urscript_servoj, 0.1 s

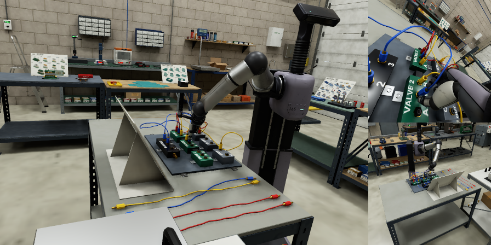R joints 120 23 -59 115 11 -35 124, 103 -498 79, -4 -17 -98, -98 18 1, 13, tips 12 21 105, 13 58 106, 5 36 59, -8 34 55. Torso joints 828. Base. Camera 1284 -617 503, -96 7 -29, 4 100 8
servoj([2.1009, 0.3971, -1.0302, 2.0011, 0.1840, -0.6050, 2.1668])
rq_move(213)
set_thumb([0.012, 0.021, 0.105])
set_index([0.013, 0.058, 0.106])
set_middle([0.005, 0.036, 0.059])
set_ring([-0.008, 0.034, 0.055])
set_torso([0.828])
set_base([0.000, 0.000, 0.0000])

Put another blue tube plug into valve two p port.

servoj([2.1338, 0.3794, -1.0576, 2.0198, 0.1815, -0.6122, 2.1515])
rq_move(210)
set_thumb([0.013, 0.021, 0.104])
set_index([0.013, 0.060, 0.106])
set_middle([0.005, 0.036, 0.061])
set_ring([-0.008, 0.034, 0.056])
set_base([0.000, 0.000, -0.0001])
